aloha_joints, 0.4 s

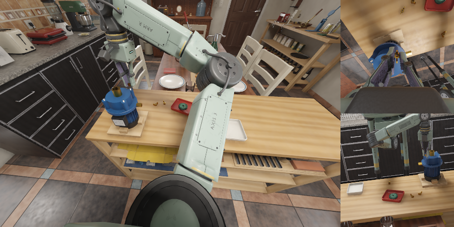R joints 23 112 -65 90 -66 113 -83, 645 212 234, 0 0 -100, -34 -94 0, 11. Torso joints 600. Base. Head 5 47. Camera 236 7 490, 68 6 -73, 9 -100 0
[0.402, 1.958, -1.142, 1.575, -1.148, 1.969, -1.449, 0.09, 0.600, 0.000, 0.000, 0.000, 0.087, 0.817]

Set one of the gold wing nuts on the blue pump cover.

[0.401, 1.981, -1.167, 1.580, -1.122, 1.936, -1.577, 0.00, 0.600, 0.000, 0.000, 0.000, 0.088, 0.817]
